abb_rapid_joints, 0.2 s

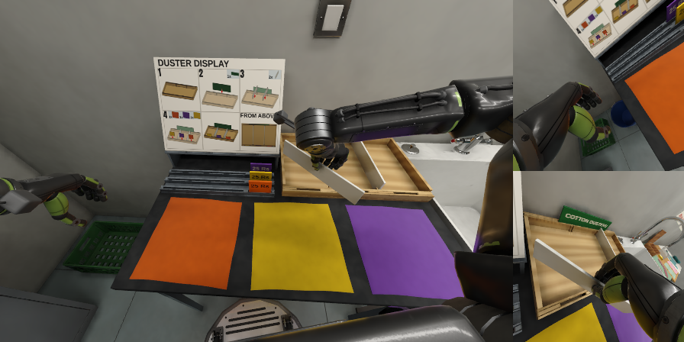R joints 116 43 -116 123 70 -102 132, 443 -247 133, 5 -7 -100, 55 -83 9, 2, tips 15 40 124, 21 57 125, 5 57 125, -12 65 122, -27 67 109. L joints 72 97 -64 132 80 -61 29, 373 344 142, 0 0 -100, -98 19 0, 50, tips 15 -14 125, 21 -79 125, 4 -79 125, -12 -80 122, -27 -82 109. Torso joints 398. Base. Head -8 47. Camera 100 -11 509, 68 -10 -73, -14 -99 0
T_ROB_R: MoveAbsJ [115.6,42.7,-115.8,122.6,70.3,-101.8,131.9], vmax, fine, tool0;
T_ROB_R: g_MoveTo 1.6;
T_ROB_R: Set_thumb [15.1,40.4,123.6];
T_ROB_R: Set_index [20.6,57.0,125.0];
T_ROB_R: Set_middle [4.5,56.9,125.1];
T_ROB_R: Set_ring [-12.5,64.9,122.0];
T_ROB_R: Set_little [-27.5,66.6,109.3];
T_ROB_L: MoveAbsJ [72.1,96.5,-64.3,132.2,79.7,-61.2,29.1], vmax, fine, tool0;
T_ROB_L: g_MoveTo 50.0;
T_ROB_L: Set_thumb [15.0,-14.4,124.5];
T_ROB_L: Set_index [21.0,-79.2,125.4];
T_ROB_L: Set_middle [4.1,-79.4,125.4];
T_ROB_L: Set_ring [-12.4,-79.8,121.7];
T_ROB_L: Set_little [-27.4,-81.7,109.3];
Set_torso [398.5];
Set_base [0.0,0.0,0.0];
Set_head [-8.0,46.9];

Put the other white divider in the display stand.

T_ROB_R: MoveAbsJ [114.3,42.6,-116.3,115.9,71.4,-103.7,133.1], vmax, fine, tool0;
T_ROB_R: g_MoveTo 0.0;
T_ROB_R: Set_thumb [14.6,50.1,119.9];
T_ROB_R: Set_index [20.3,51.3,123.0];
T_ROB_R: Set_middle [4.7,52.3,123.0];
T_ROB_R: Set_little [-27.5,66.8,109.3];
T_ROB_L: MoveAbsJ [72.0,96.5,-64.3,132.2,79.7,-61.2,29.1], vmax, fine, tool0;
T_ROB_L: g_MoveTo 50.3;
T_ROB_L: Set_thumb [15.0,-14.0,124.5];
T_ROB_L: Set_index [20.9,-79.4,125.4];
T_ROB_L: Set_middle [4.1,-78.6,124.9];
T_ROB_L: Set_ring [-12.4,-79.6,121.6];
T_ROB_L: Set_little [-27.1,-81.5,109.0];
Set_base [0.2,0.2,0.0];
